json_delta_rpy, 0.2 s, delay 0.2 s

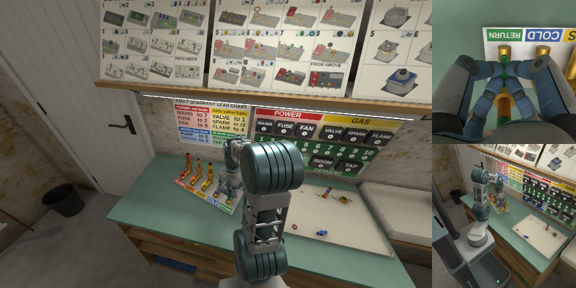R 476 199 100, -1 -1 -100, 91 42 -1, 12, tips 0 -15 157, 16 0 157, 0 16 157, -15 0 156. Base. Camera 25 180 735, 78 15 -61, 19 -98 0

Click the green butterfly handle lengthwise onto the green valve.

{"arm": {"position": {"x": 0.1, "y": -0.1, "z": -0.4}, "grip": 0.00}}
